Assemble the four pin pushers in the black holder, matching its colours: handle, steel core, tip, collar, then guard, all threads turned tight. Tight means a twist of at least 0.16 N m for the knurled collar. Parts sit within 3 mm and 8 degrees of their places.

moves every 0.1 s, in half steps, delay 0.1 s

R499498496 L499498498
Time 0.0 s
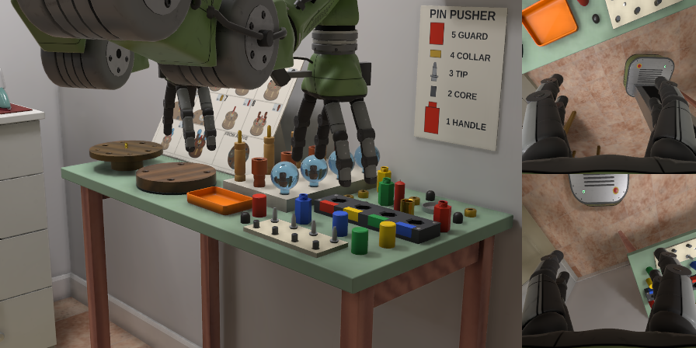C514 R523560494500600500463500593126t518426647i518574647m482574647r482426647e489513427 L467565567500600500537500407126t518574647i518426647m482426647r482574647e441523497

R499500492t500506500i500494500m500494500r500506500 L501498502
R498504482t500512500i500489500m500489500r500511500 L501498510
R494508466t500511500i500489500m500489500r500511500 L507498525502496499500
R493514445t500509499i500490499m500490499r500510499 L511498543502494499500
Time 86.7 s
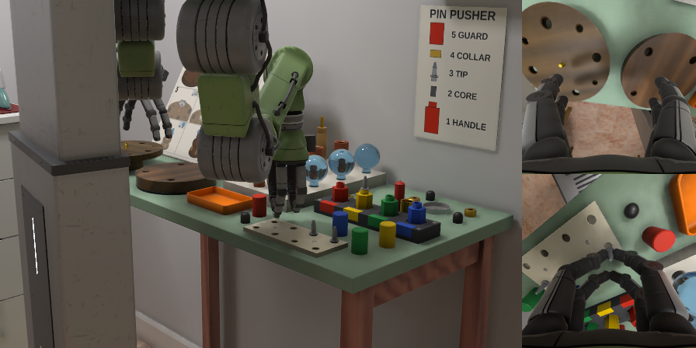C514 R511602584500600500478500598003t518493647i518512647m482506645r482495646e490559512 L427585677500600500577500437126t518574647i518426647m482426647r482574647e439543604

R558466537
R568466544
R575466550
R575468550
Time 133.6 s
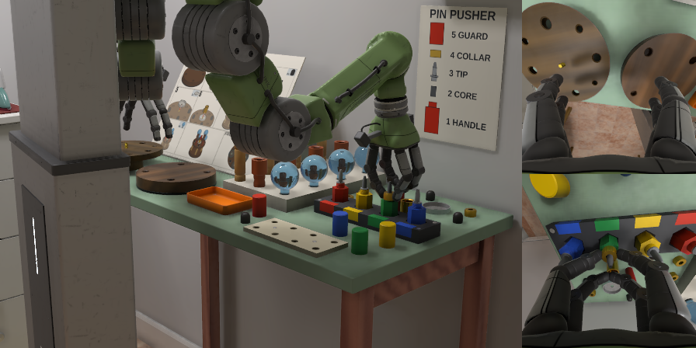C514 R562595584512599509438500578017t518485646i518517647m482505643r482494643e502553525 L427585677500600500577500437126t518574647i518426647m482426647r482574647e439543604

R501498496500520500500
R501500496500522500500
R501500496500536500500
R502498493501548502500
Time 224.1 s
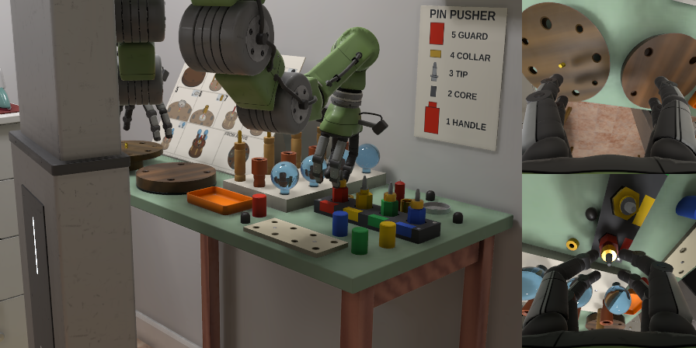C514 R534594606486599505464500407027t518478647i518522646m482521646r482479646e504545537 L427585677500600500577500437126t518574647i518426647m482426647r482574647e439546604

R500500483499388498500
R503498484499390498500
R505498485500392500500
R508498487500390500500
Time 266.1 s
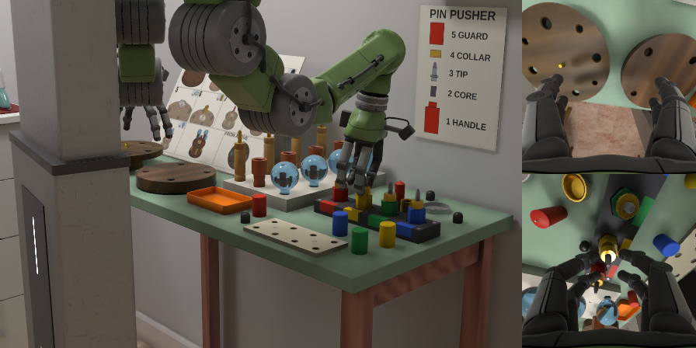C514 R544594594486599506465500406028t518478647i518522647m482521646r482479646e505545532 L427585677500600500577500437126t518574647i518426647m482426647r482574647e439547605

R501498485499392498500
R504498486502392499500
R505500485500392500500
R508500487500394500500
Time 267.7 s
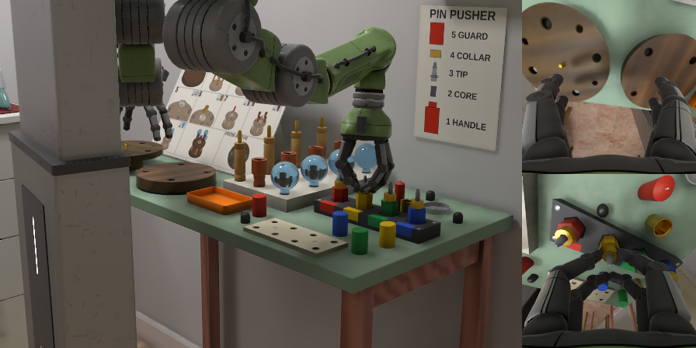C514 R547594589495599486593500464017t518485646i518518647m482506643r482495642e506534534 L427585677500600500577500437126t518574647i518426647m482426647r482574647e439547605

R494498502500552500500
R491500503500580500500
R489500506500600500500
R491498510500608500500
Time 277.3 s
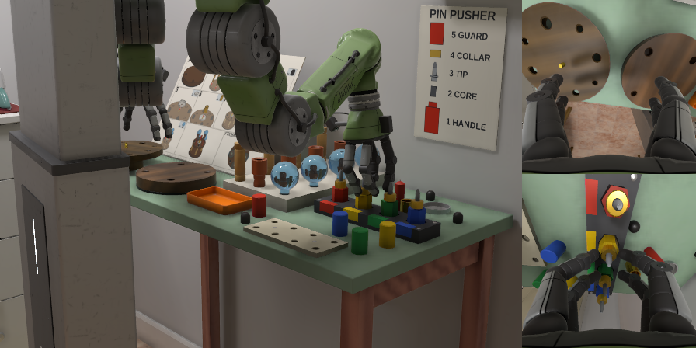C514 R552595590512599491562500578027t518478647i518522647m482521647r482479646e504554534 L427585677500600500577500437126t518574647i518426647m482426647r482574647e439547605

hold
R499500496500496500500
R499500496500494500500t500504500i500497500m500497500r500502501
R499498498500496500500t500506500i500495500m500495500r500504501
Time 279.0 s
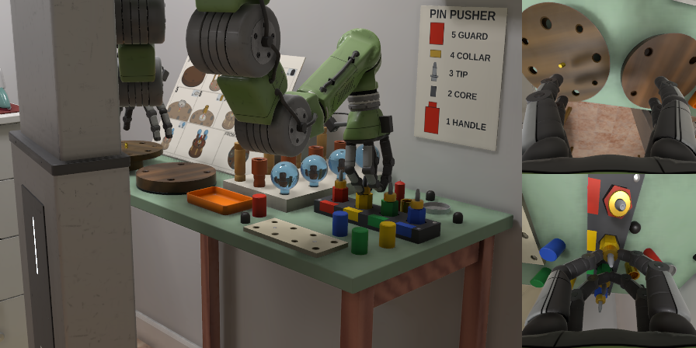C514 R552595590512599491561500579015t518487646i518518646m482505642r482496642e504554533 L427585677500600500577500437126t518574647i518426647m482426647r482574647e439547605

R496500495500536500500
R496500495500540500500
R496498495500536500500
R496498495500528500500
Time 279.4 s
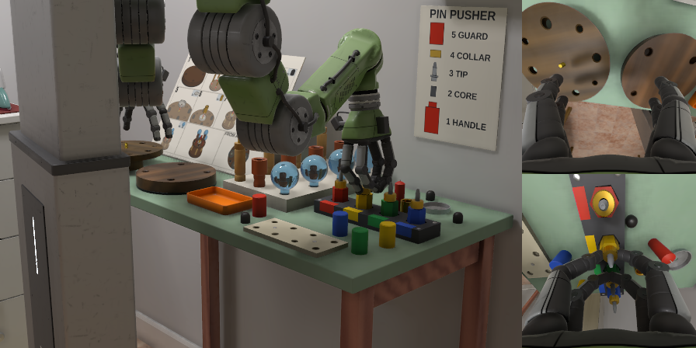C514 R551595589509599488580500560015t517486646i518518646m482505642r482496642e504554534 L427585677500600500577500437126t518574647i518426647m482426647r482574647e439547605

R499498496500516500500
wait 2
Rt501519491i500473487m500480488r500520488
Rt501500500i500499500m500499500r500501500
Rt500499500i500501500m500501500r500499500
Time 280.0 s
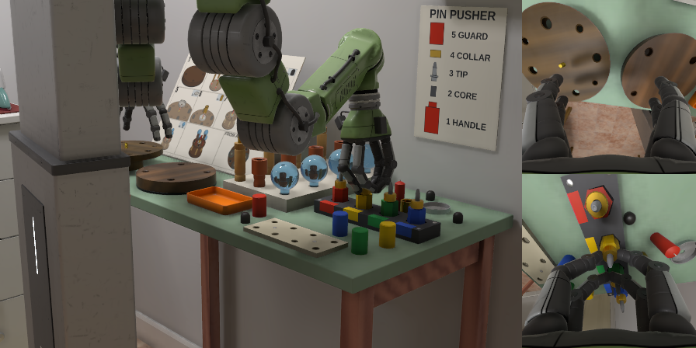C514 R550595589508599487585500552016t517486646i518518646m482505643r482495643e505553535 L427585677500600500577500437126t518574647i518426647m482426647r482574647e439547605

Rt500499500i500501500m500501500r500499500
Rt500499499i500502500m500501499r500499499
Rt500499499i500502500m500502500r500498500
Rt501496500i500505500m500508502r500491502
Ri500504500m500510503r500489503
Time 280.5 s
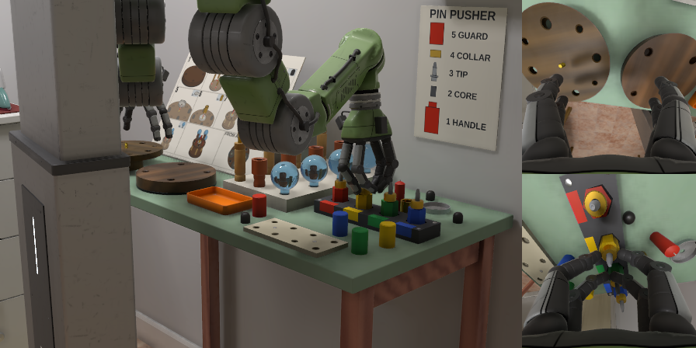C514 R551595589508599487586500552022t517482646i518520646m482508643r482493643e505553535 L427585677500600500577500437126t518574647i518426647m482426647r482574647e439547605

Rt501497500i500501500m500510502r500489502
Rt501499500i500498500m500507502r500493502
Rr500496501
hold
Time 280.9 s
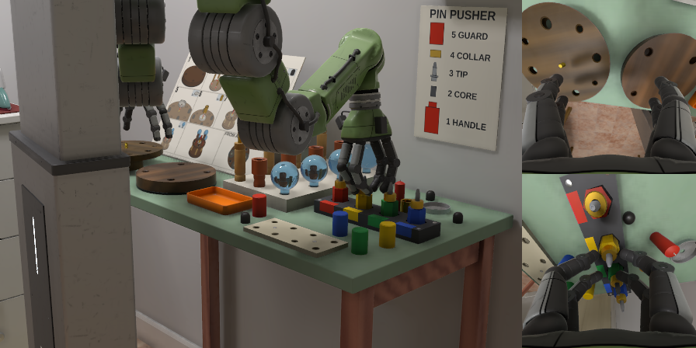C514 R550595589508599487586500552028t518479646i518523646m482519646r482481646e505553535 L427585677500600500577500437126t518574647i518426647m482426647r482574647e439547605

Rm500501500
R499500498m500501500
Rr500499500
R499494498
R499486498
R499474496
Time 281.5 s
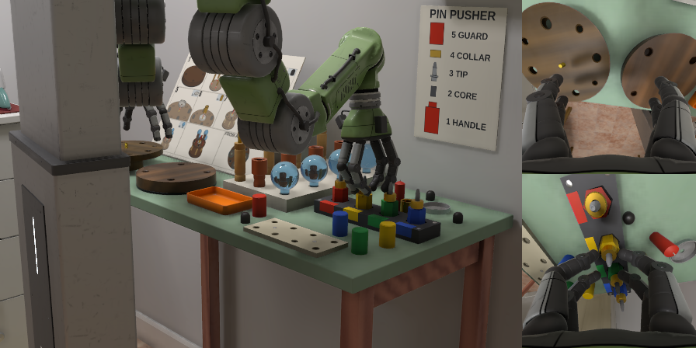C514 R550594589508599487586500552027t518479646i518521646m482521646r482479646e505553535 L427585677500600500577500437126t518574647i518426647m482426647r482574647e439547605

R499460496
R497454491503500501500t500495500i500505500m500506500r500495500
R490464478505500502500
R481482464506500504500
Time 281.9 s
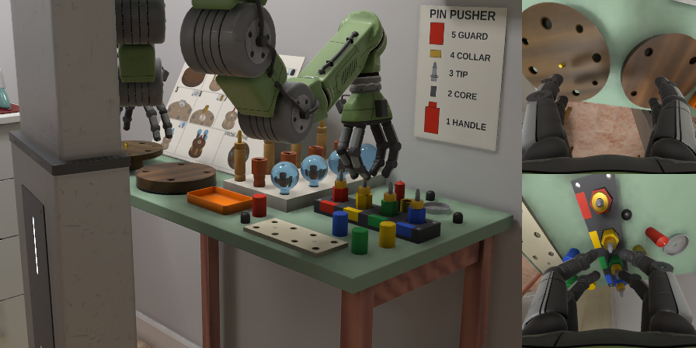C514 R550586588507599489586499552032t518476646i518523646m482524647r482477646e505549535 L427585677500600500577500437126t518574647i518426647m482426647r482574647e439547605

R471502449506500504500
R465522436508500506500
R460536429509500507500
R462540435508500506500
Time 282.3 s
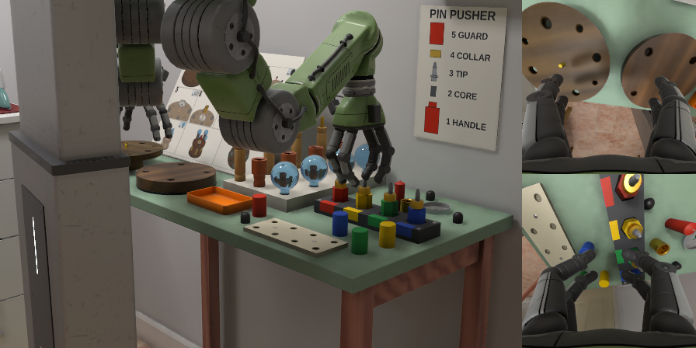C514 R543588577504600495586499552037t518474646i518526646m482527647r482474646e498550524 L427585677500600500577500437126t518574647i518426647m482426647r482574647e439547605

R471540447508500504500
R479532465506502504500
R489524481
R494516489501500502500
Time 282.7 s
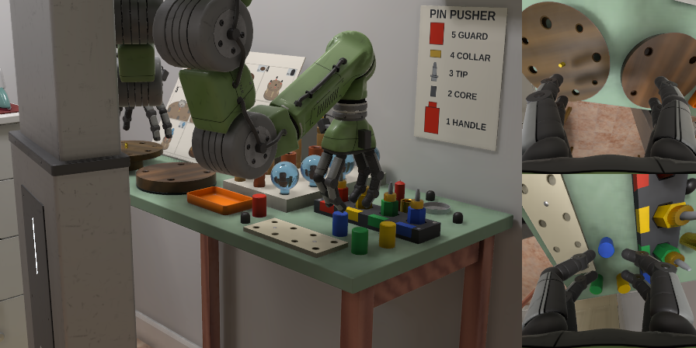C514 R537596566500600500586500551037t518474646i518526646m482527647r482474646e489557511 L427585677500600500577500437126t518574647i518426647m482426647r482574647e439547605

hold
hold
hold
R499506498
R500512500
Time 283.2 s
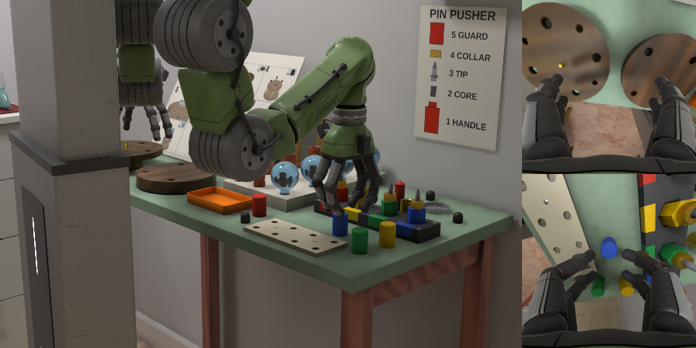C514 R537597566500600500586500551037t518474646i518526646m482527647r482474646e488557511 L427585677500600500577500437126t518574647i518426647m482426647r482574647e439547605

R500520500
R501526497
R499522498
R499514498t500502500i500498500m500497500r500502500
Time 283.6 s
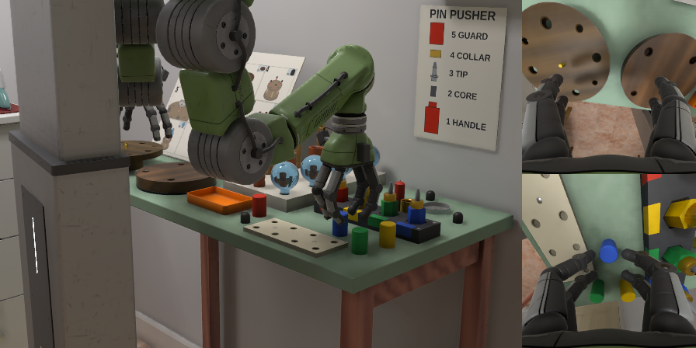C514 R537601566500600500586500551037t518474646i518526646m482527647r482474646e488559510 L427585677500600500577500437126t518574647i518426647m482426647r482574647e439547605

R499508498t500508500i500492500m500492500r500508500
R499504498t500504500i500498500m500497500r500502500
Rt500510497i500486496m500486496r500514496
R499500498t500522491i500468486m500469486r500531486
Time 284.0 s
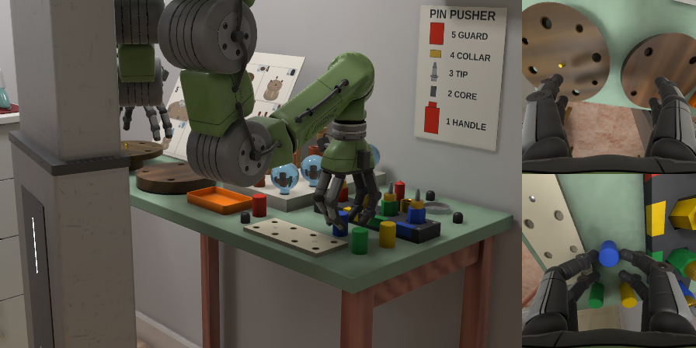C514 R537603566500600500586500551027t518479646i518522646m482522647r482478646e488559510 L427585677500600500577500437126t518574647i518426647m482426647r482574647e439547605

Rt500533482i500455472m500456472r500544472
Rt500534481i500454470m500465476r500535476
Rt500535480i500453469m500469479r500530479
Rr500530480
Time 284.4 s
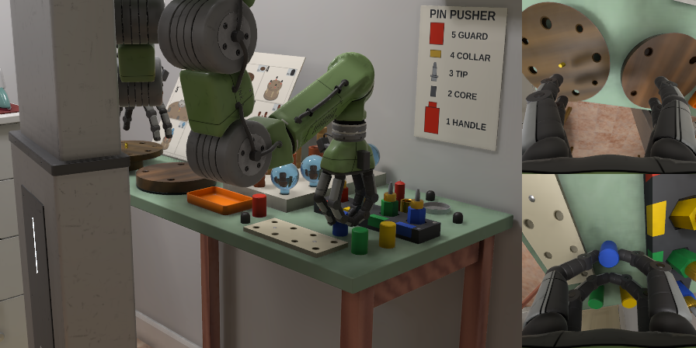C514 R537603566500600500586500551021t518482645i518519645m482505640r482495640e488559510 L427585677500600500577500437126t518574647i518426647m482426647r482574647e439547605

hold
hold
R499490498500498500500
R504480499500496500500
R515466499500492500500
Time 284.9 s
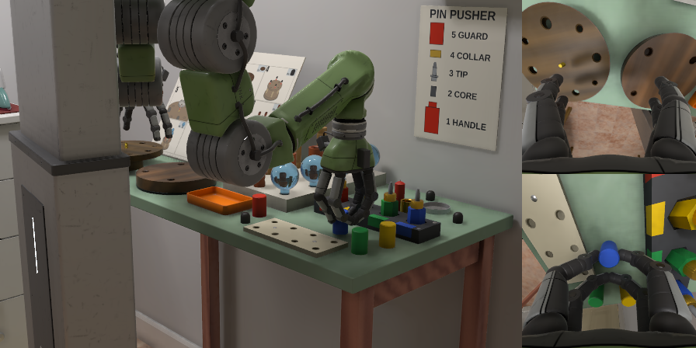C514 R537602566500600500585500552021t518482645i518519645m482505641r482495641e488559510 L427585677500600500577500437126t518574647i518426647m482426647r482574647e439547605

R530454500500484500500
R551446501500476500500
R568448501500470500500
R577452503500466500500
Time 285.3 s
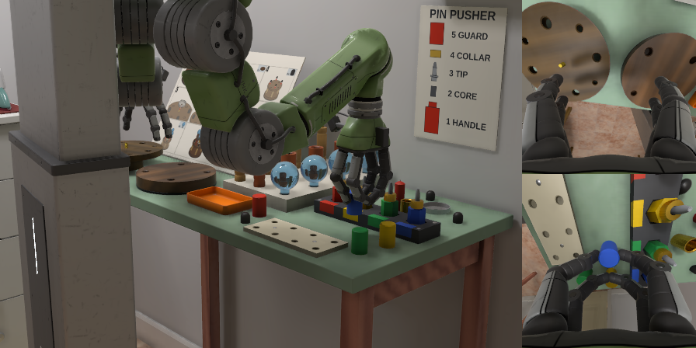C514 R546592567500600501577500564021t518482645i518519645m482505641r482495641e492556515 L427585677500600500577500437126t518574647i518426647m482426647r482574647e439547605

R579458502500464500500
R579460502499466498500
R577464503499468498500
R566474502499476498500
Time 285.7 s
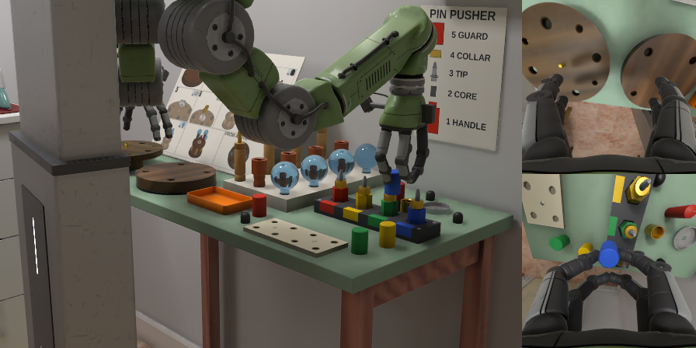C514 R563583567500600500558500581021t518482645i518519645m482505641r482495641e504548523 L427585677500600500577500437126t518574647i518426647m482426647r482574647e439547605

R551486501499484498500
R529508498502490499500
R512526498
R501528497
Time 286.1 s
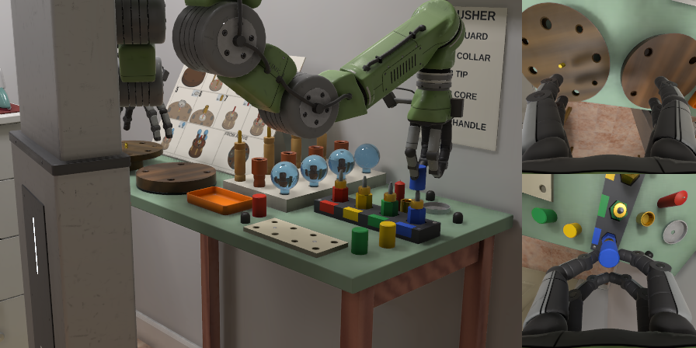C514 R573583568499600500549500587021t518482645i518519645m482505641r482495641e513545528 L427585677500600500577500437126t518574647i518426647m482426647r482574647e439547605

R499520498
R497512499499500498500
hold
hold
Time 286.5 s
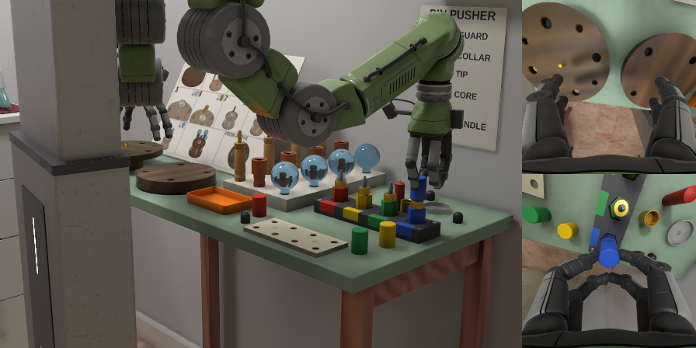C514 R573587568500600500549500587021t518482645i518519645m482505641r482495641e512548528 L427585677500600500577500437126t518574647i518426647m482426647r482574647e439547605

R499498498
hold
R499500496
R499502496
R499506496
R499508498
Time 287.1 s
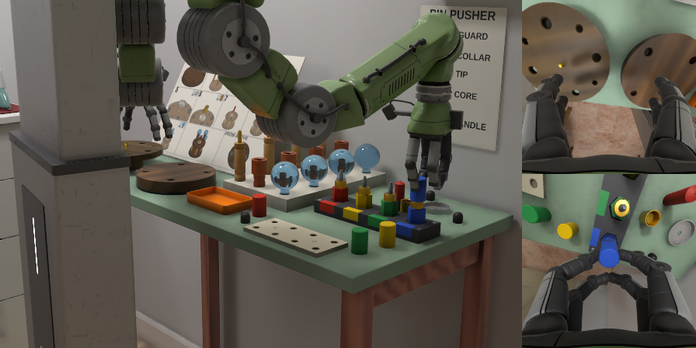C514 R573587568500600500549500587021t518482645i518519645m482505641r482495641e512549527 L427585677500600500577500437126t518574647i518426647m482426647r482574647e439547605

R497510499
R497512499
R499514498
R499514496
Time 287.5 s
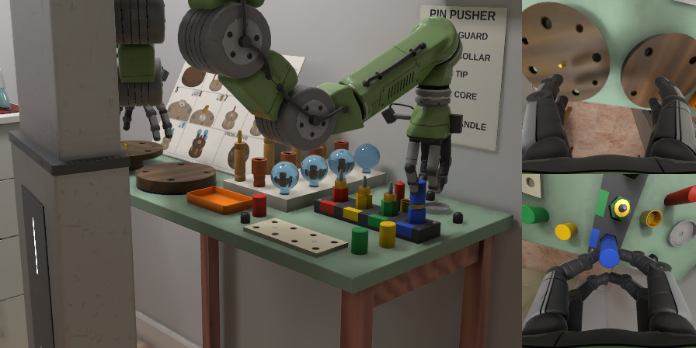C514 R573589568500600500549500587021t518482645i518519645m482505641r482495641e512549527 L427585677500600500577500437126t518574647i518426647m482426647r482574647e439547605

R499514496
R499514496
R497514497
R497514497
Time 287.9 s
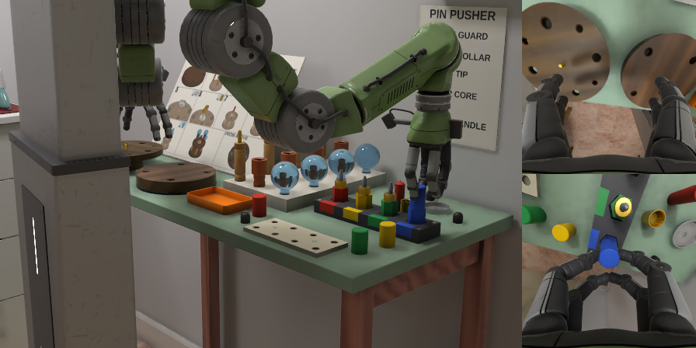C514 R573591568500600500549500587021t518482645i518519645m482505641r482495641e512550527 L427585677500600500577500437126t518574647i518426647m482426647r482574647e439547605

R499518496
R499522496
R499526496
R499530496
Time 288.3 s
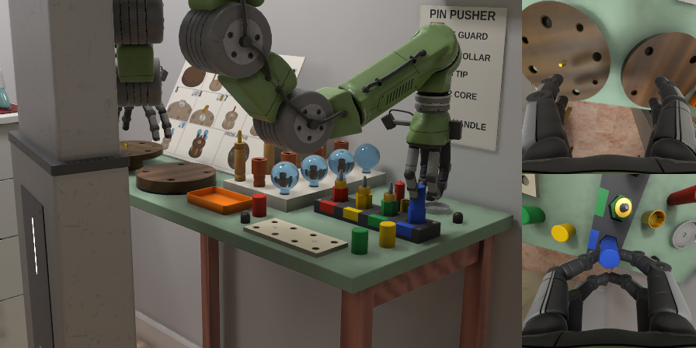C514 R573591568500600501549499587021t518482645i518519645m482505641r482495641e512551527 L427585676500600500577500437126t518574647i518426647m482426647r482574647e439547605

R498534494
R496538495
R496542495
R496544495
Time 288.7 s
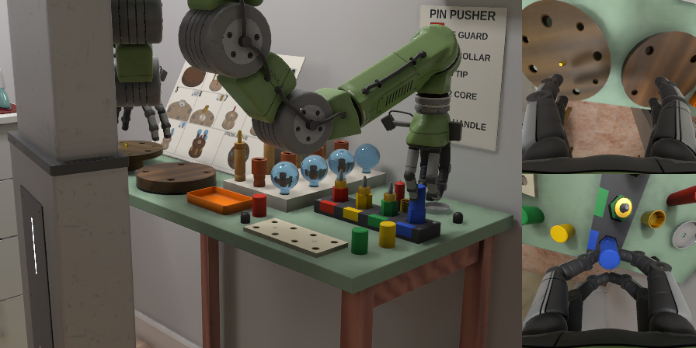C514 R573592568501600502548498587021t518482644i518519644m482505641r482495641e512551527 L426585676500600500577500437126t518574647i518426647m482426647r482574647e439547605

R506504500500500500500
hold
hold
hold
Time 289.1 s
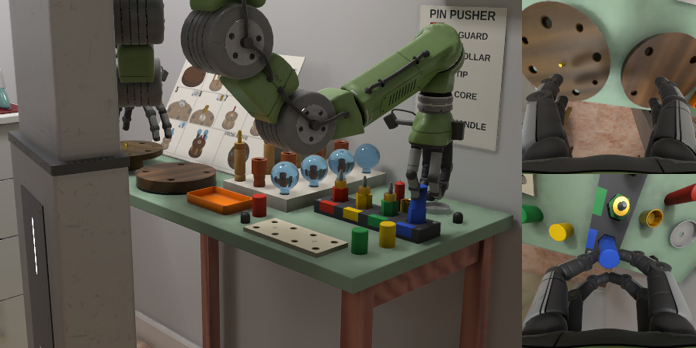C514 R574591568500600503548498588021t518482644i518519645m482505641r482495641e512551527 L427585677500600500577500437126t518574647i518426647m482426647r482574647e439547605

R497508499 L499500498
hold
hold
hold
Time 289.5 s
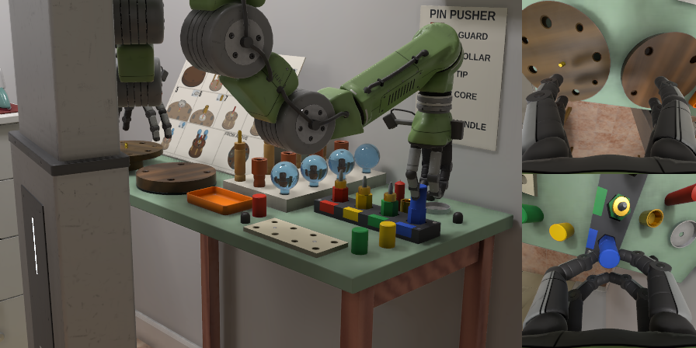C514 R574591568500600502548498588021t518482644i518519645m482505641r482495641e512551527 L427585676500600500577500437126t518574647i518426647m482426647r482574647e439547605

hold
R497506497496500499500
R495504498
R495500498496502499500
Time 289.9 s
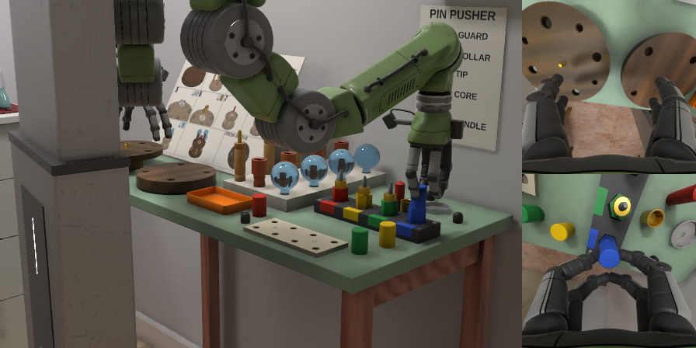C514 R573591568500600501548499588021t518482645i518519645m482505641r482495641e512551527 L427585677500600500578500437126t518574647i518426647m482426647r482574647e439547605

R497494497
R499494496500500500500
hold
R497498499
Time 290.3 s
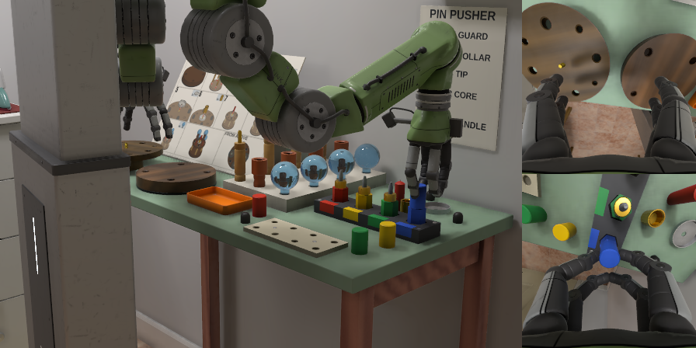C514 R573591568500600500549500587021t518482645i518519645m482505641r482495641e512550527 L427585677500600500577500437126t518574647i518426647m482426647r482574647e439547605

hold
hold
hold
hold
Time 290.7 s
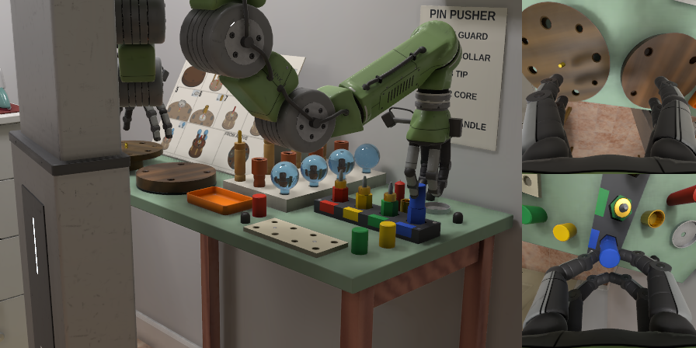C514 R573590568500600500549500587021t518482645i518519645m482505641r482495641e512550527 L427585677500600500577500437126t518574647i518426647m482426647r482574647e439547605

hold
R497502497
R497506497
R499508498
R499508498
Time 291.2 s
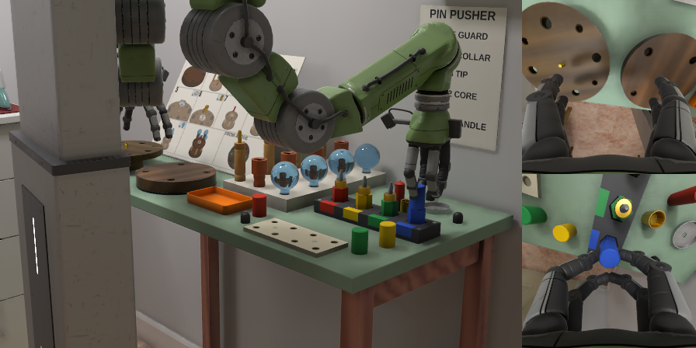C514 R573591568500600500549500587021t518482645i518519645m482505641r482495641e511550527 L427585677500600500577500437126t518574647i518426647m482426647r482574647e439547605

R499510496
hold
hold
R499504498500498500500t500526488i500461479m500476485r500524485
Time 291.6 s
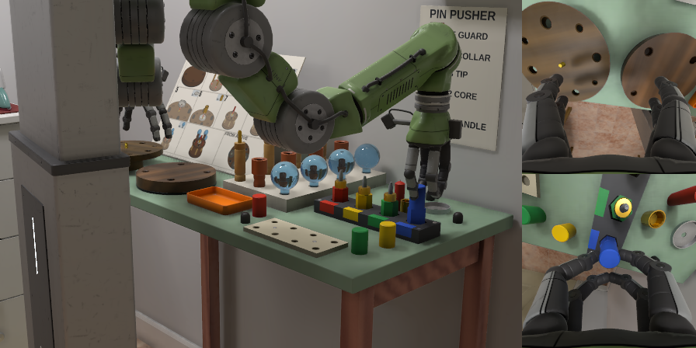C514 R573591568500600500549500587021t518482645i518519645m482505641r482495641e511551527 L427585677500600500577500437126t518574647i518426647m482426647r482574647e439547605

R499500498500494500500t500509497i500485495m500491496r500509496
R499500498t500499500i500500501m500500501r500500501
Ri500501500m500501500r500499500
Rt500499499i500502500m500501499r500499499
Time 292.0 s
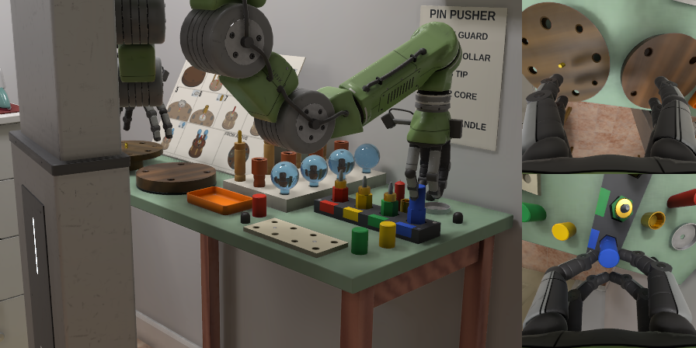C514 R573591568500600500546500589025t518480645i518520646m482506642r482494642e511550527 L427585677500600500577500437126t518574647i518426647m482426647r482574647e439547605

R497500497t500499500i500502500m500501499r500499499
R497496497500502500500t500495500i500505500m500507501r500493501
R499492498500506500500t500493501i500506500m500514503r500486503
R499478496t500495501m500515504r500485504
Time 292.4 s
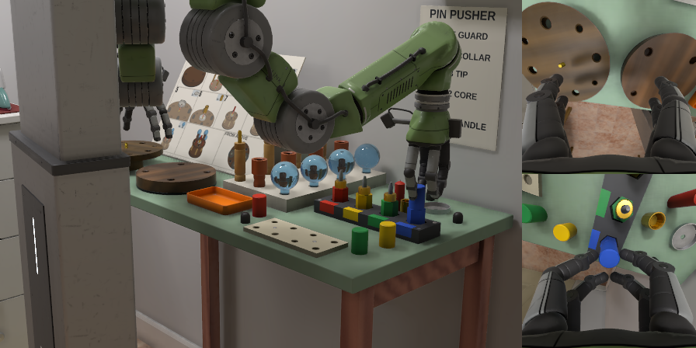C514 R573591568500600500547500588032t518476645i518524646m482511642r482489642e511550527 L427585677500600500577500437126t518574647i518426647m482426647r482574647e439547605

R493466492t500499501i500501500m500512503r500488503
R480468479500504500500i500500501m500507502r500493502
R467476467500508500500m500504501r500496501
R454488455500510500500
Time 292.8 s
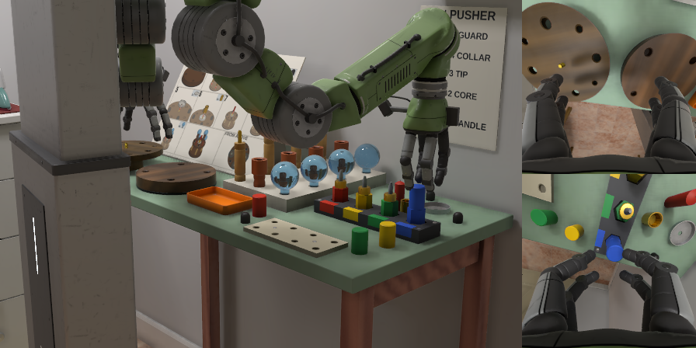C514 R570584565500600500550499586037t518474646i518527646m482525646r482475646e510548526 L427585677500600500577500437126t518574647i518426647m482426647r482574647e439547605

R447500446498512501500
R453520451498514501500
R463538462500512500500r500499501
R476550474500510500500
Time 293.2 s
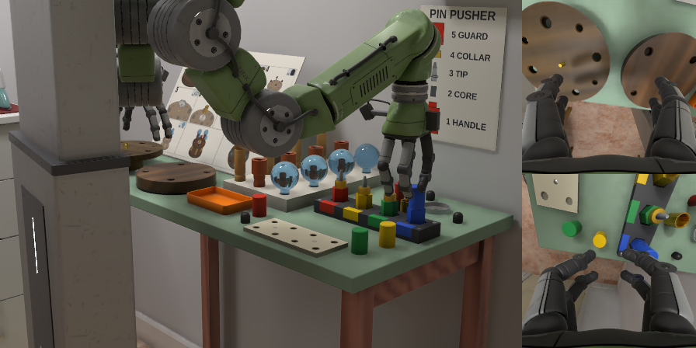C514 R560586555501600500558499581037t518474646i518527647m482526646r482474646e499550518 L427585677500600500577500437126t518574647i518426647m482426647r482574647e439547605

R487550488499510503500t500499500
R494538496
R497524497500502500500
R499512496
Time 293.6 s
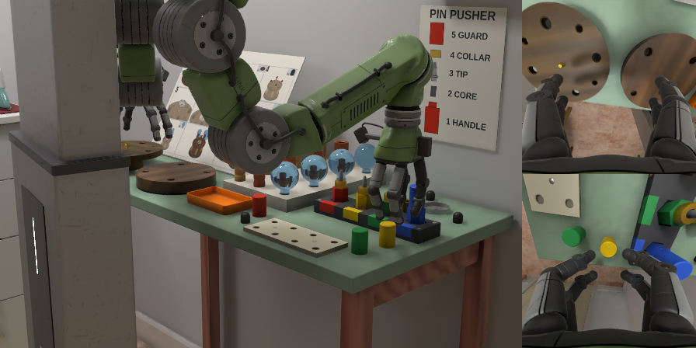C514 R557596552500600500563500578038t518473646i518527647m482526646r482473647e494555515 L427585677500600500577500437126t518574647i518426647m482426647r482574647e439547605

hold
hold
hold
R500504500
R500512500
